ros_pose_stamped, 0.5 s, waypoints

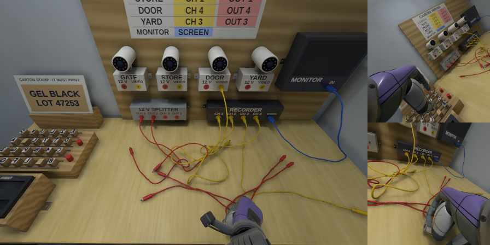R 324 -132 16, 19 19 -96, 70 -71 0, 0, tips 18 37 107, 19 50 109, 7 45 63, -10 43 56. L 381 460 222, 35 -14 -93, -86 35 -38, 17, tips 15 -24 124, 16 -69 125, 6 -43 74, -10 -40 66. Base. Head 0 43. Camera 177 0 514, 74 0 -68, 0 -100 0
right_pose: {position: {x: 0.3245, y: -0.1324, z: 0.0161}, orientation: {x: -0.917, y: -0.377, z: -0.122, w: 0.051}}
right_gripper: {position: 0.0000}
right_thumb: {thumb_x: 0.0182, thumb_y: 0.0372, thumb_z: 0.1070}
right_index: {index_x: 0.0192, index_y: 0.0503, index_z: 0.1087}
right_middle: {middle_x: 0.0068, middle_y: 0.0450, middle_z: 0.0627}
right_ring: {ring_x: -0.0098, ring_y: 0.0427, ring_z: 0.0557}
left_pose: {position: {x: 0.3811, y: 0.4601, z: 0.2216}, orientation: {x: -0.546, y: 0.815, z: -0.158, w: 0.109}}
left_gripper: {position: 0.0173}
left_thumb: {thumb_x: 0.0151, thumb_y: -0.0241, thumb_z: 0.1241}
left_index: {index_x: 0.0155, index_y: -0.0693, index_z: 0.1251}
left_middle: {middle_x: 0.0064, middle_y: -0.0434, middle_z: 0.0742}
left_ring: {ring_x: -0.0103, ring_y: -0.0402, ring_z: 0.0664}
base: {forward: 0.0000, left: 0.0000, turn_left: 0.000}
head: {pan: -0.001, tilt: 0.742}

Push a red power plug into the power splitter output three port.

right_pose: {position: {x: 0.3026, y: -0.0804, z: 0.0123}, orientation: {x: -0.920, y: -0.378, z: -0.097, w: 0.040}}
right_thumb: {thumb_x: 0.0183, thumb_y: 0.0434, thumb_z: 0.1038}
right_index: {index_x: 0.0212, index_y: 0.0434, index_z: 0.1044}
right_middle: {middle_x: 0.0068, middle_y: 0.0447, middle_z: 0.0633}
right_ring: {ring_x: -0.0098, ring_y: 0.0425, ring_z: 0.0557}
left_pose: {position: {x: 0.3814, y: 0.4599, z: 0.2220}, orientation: {x: -0.546, y: 0.815, z: -0.158, w: 0.109}}
left_gripper: {position: 0.0171}
left_thumb: {thumb_x: 0.0150, thumb_y: -0.0245, thumb_z: 0.1242}
left_index: {index_x: 0.0155, index_y: -0.0694, index_z: 0.1250}
left_middle: {middle_x: 0.0056, middle_y: -0.0434, middle_z: 0.0742}
left_ring: {ring_x: -0.0103, ring_y: -0.0402, ring_z: 0.0666}
base: {forward: 0.0001, left: 0.0000, turn_left: 0.000}
